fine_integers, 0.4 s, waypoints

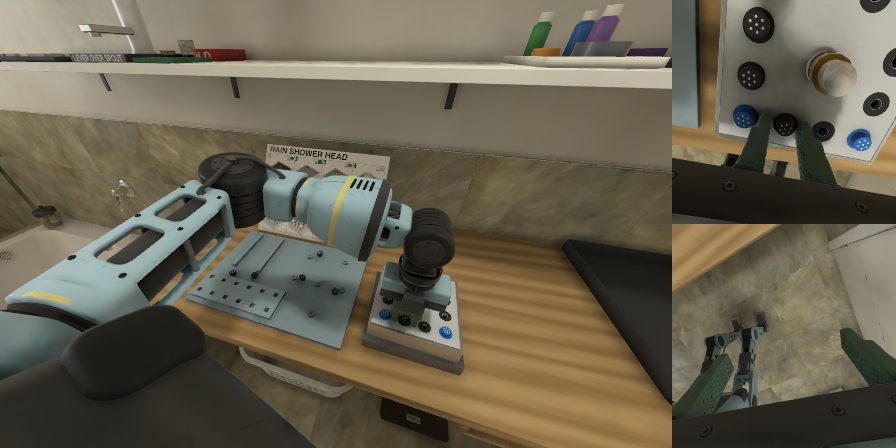R 315 -386 316, 0 0 -100, 0 -100 0, 110. L 471 74 85, 0 0 -100, 22 -98 0, 26. Base. Head 32 36. Camera 164 46 518, 69 43 -59, 53 -85 0
31464,-38645,31618,31414,17,-5,11000,47139,7390,8502,31207,3473,6,2650,0,0,0,5592,6272

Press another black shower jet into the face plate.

31467,-38647,31602,31414,18,-10,11000,47323,9410,11304,31198,3576,-44,2650,1,2,0,5499,6286
